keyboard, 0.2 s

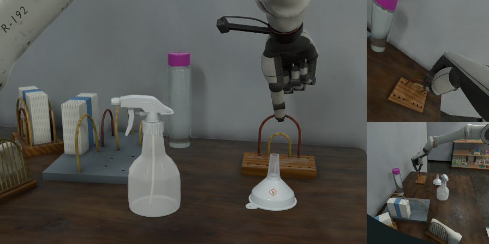R 207 277 1058, 9 100 2, 24 -4 97, 0, tips 21 55 176, 23 77 178, 9 64 89, -14 61 79, -31 59 72. Camera 400, 0 27 96, 100 1 0

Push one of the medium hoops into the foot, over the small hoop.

> f1
